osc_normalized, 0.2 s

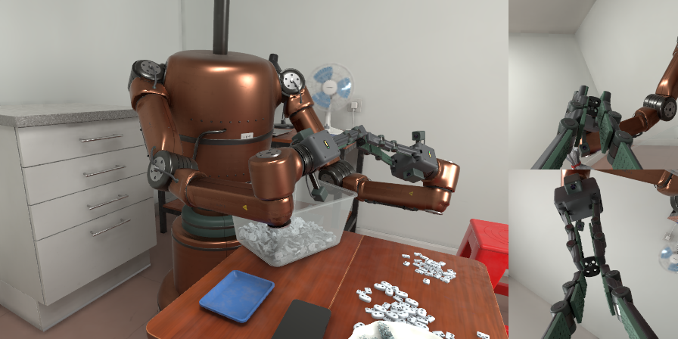R 600 212 916, -41 89 17, -78 -25 -58, 23. L 597 258 899, 3 -93 37, -77 -25 -58, 17. Camera 1235 -217 1022, -93 28 -25, 28 96 2

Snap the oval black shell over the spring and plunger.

[0.000, 0.000, 0.000, 0.000, 0.000, 0.000, 0.76, 0.000, 0.000, 0.000, 0.000, 0.000, 0.000, 0.86]
